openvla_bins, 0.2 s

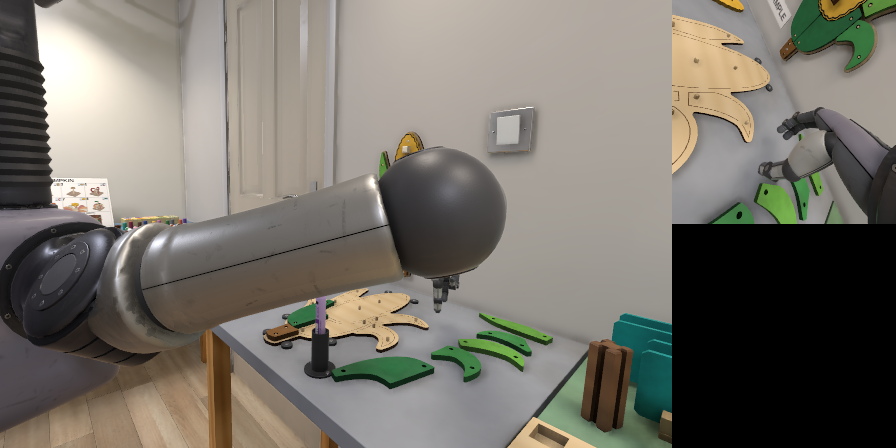R 193 142 632, -2 99 13, 37 -12 92, 47, tips 13 9 105, 20 68 105, 5 69 105, -8 34 56. Base. Camera 286, 2 -99 -13

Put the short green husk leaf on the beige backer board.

161 133 120 127 167 134 147 128 128 128 128 128 128 128 128 128 128 128 128 128 128 128
